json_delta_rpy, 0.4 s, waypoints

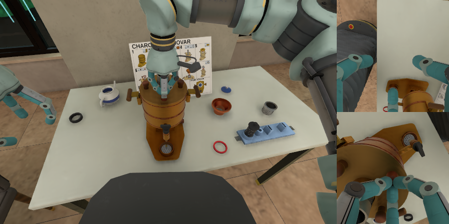R 474 8 260, 2 1 -100, -54 84 0, 4, tips 0 -10 146, 9 4 145, -9 4 146. L 312 309 310, 0 0 -100, 70 72 0, 68, tips 0 42 146, 36 -21 146, -36 -21 147. Base. Camera 99 0 573, 68 -1 -74, -2 -100 0

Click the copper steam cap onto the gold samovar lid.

{"right": {"position": {"x": 0.2, "y": -1.3, "z": -14.7}, "rotation": {"roll": -0.6, "pitch": 1.1, "yaw": 0.0}, "grip": 0.00, "thumb": {"thumb_x": 0.0, "thumb_y": 5.0, "thumb_z": -2.0}, "index": {"index_x": -5.0, "index_y": -2.0, "index_z": -2.0}, "middle": {"middle_x": 6.0, "middle_y": -3.0, "middle_z": -3.0}}, "left": {"position": {"x": 1.9, "y": 0.1, "z": -0.5}, "rotation": {"roll": 0.1, "pitch": 0.2, "yaw": 0.0}, "thumb": {"thumb_x": 0.0, "thumb_y": -0.2, "thumb_z": 0.0}, "index": {"index_x": 0.5, "index_y": -0.1, "index_z": 0.0}, "middle": {"middle_x": -0.6, "middle_y": -0.1, "middle_z": 0.0}}, "base": {"forward": 0.1, "left": 0.2, "turn_left": 0.0}}
